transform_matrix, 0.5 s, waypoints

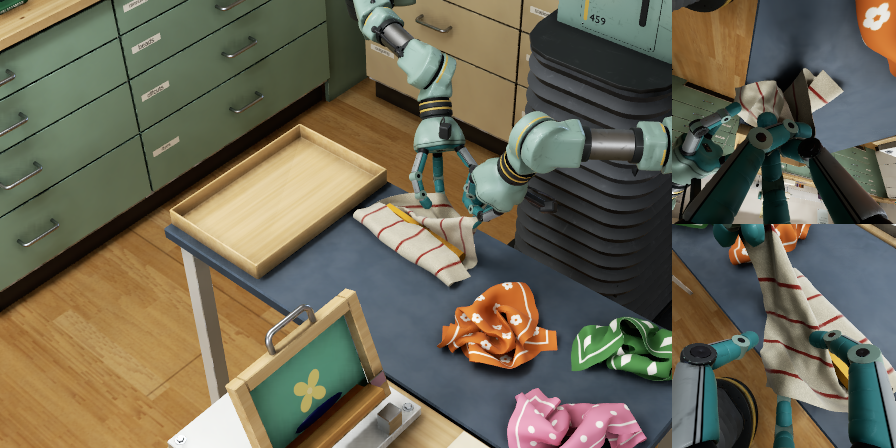R 556 -58 52, 46 51 -72, 40 -85 -34, 65, tips 0 -41 147, 35 20 147, -35 20 147. L 611 38 106, 5 -50 -87, 58 72 -38, 31, tips 0 -19 134, -4 22 134, 30 0 127. Base. Camera 1747 852 1324, -53 -53 -66, -68 73 -5
right matrix: 0.790 0.404 0.461 0.556 0.133 -0.847 0.514 -0.058 0.598 -0.345 -0.723 0.052; gripper: 0.065; thumb: 0.000 -0.041 0.147; index: 0.035 0.020 0.147; middle: -0.035 0.020 0.147
left matrix: -0.811 0.584 0.045 0.611 0.488 0.717 -0.497 0.038 -0.323 -0.381 -0.866 0.106; gripper: 0.031; thumb: 0.000 -0.019 0.134; index: -0.004 0.022 0.134; middle: 0.030 0.000 0.127
base: 0.000 0.000 0.000

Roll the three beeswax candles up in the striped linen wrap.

right matrix: 0.791 0.403 0.460 0.553 0.133 -0.847 0.514 -0.060 0.598 -0.346 -0.723 0.050; gripper: 0.056; thumb: 0.000 -0.037 0.147; index: 0.030 0.017 0.147; middle: -0.030 0.018 0.147
left matrix: -0.811 0.583 0.045 0.610 0.488 0.717 -0.498 0.037 -0.323 -0.381 -0.866 0.106; gripper: 0.047; thumb: 0.000 -0.026 0.127; index: -0.030 0.017 0.115; middle: 0.030 0.017 0.119
